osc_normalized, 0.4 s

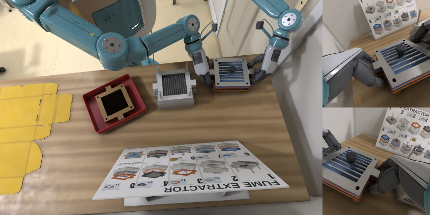R 526 173 24, 28 33 -90, 80 -60 2, 26, tips 15 18 124, 15 75 125, 7 44 74. L 616 298 24, -23 -37 -90, -82 57 -3, 29, tips 15 -15 125, 15 -76 125, 6 -43 74. Base. Camera 778 -172 705, -35 14 -92, 56 82 -9

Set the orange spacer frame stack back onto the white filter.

[0.000, 0.000, 0.000, 0.000, 0.000, 0.000, 0.50, 0.000, 0.016, 0.000, 0.000, -0.014, 0.000, 0.000, 0.000, 0.000, 0.000, 0.000, 0.000, 0.000, 0.000, 0.000, 0.57, 0.000, -0.044, 0.002, 0.001, 0.039, -0.001, 0.000, -0.006, -0.002, 0.000, 0.000, 0.000]
